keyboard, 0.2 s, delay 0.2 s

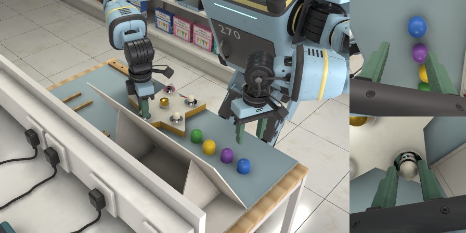R -106 740 957, 1 100 -1, 33 -1 -94, 29. L 195 691 775, -1 100 0, -93 -1 -38, 51. Base. Camera 809, -1 62 78, 100 1 0

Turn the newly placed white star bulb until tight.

R> d1 f1 q3 x11
